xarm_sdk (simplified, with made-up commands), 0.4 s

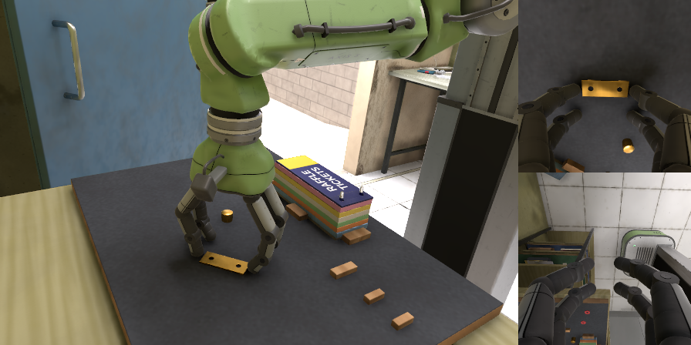R 422 -380 1016, 0 14 -99, -100 -5 0, 23, tips 18 -20 147, 18 20 147, -18 20 147, -18 -20 147. L 645 103 933, 0 0 -100, 64 -77 0, 60, tips 18 38 147, 18 -38 147, -18 -38 146, -18 38 147. Base. Camera 838 465 1235, -48 -76 -43, -86 51 6
right.set_servo_cartesian([421.6, -380.0, 1015.9, -179.8, 7.9, -86.8])
right.set_gripper_position(156)
right.move_thumb(18.4, -19.6, 146.7)
right.move_index(18.4, 19.5, 146.5)
right.move_middle(-18.4, 19.5, 146.5)
right.move_ring(-18.4, -19.6, 146.5)
left.set_servo_cartesian([645.0, 103.4, 933.3, 180.0, 0.0, 39.7])
left.set_gripper_position(402)
left.move_thumb(18.4, 37.8, 146.6)
left.move_index(18.4, -37.9, 146.6)
left.move_middle(-18.4, -37.7, 146.4)
left.move_ring(-18.4, 37.7, 146.6)
base.move(0.0, 0.0, 0.0)

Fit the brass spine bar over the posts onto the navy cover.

right.set_servo_cartesian([421.6, -380.0, 1015.8, -179.9, 7.9, -86.9])
right.set_gripper_position(155)
right.move_thumb(18.4, -19.8, 146.8)
right.move_index(18.4, 19.8, 147.0)
right.move_middle(-18.4, 19.8, 147.0)
right.move_ring(-18.4, -19.8, 147.0)
left.set_servo_cartesian([645.5, 103.3, 932.9, 179.9, -0.1, 39.7])
left.set_gripper_position(328)
left.move_thumb(18.4, 31.1, 145.6)
left.move_index(18.4, -29.2, 145.6)
left.move_middle(-18.4, -28.5, 145.5)
left.move_ring(-18.4, 29.1, 145.7)
base.move(0.1, 0.0, 0.0)
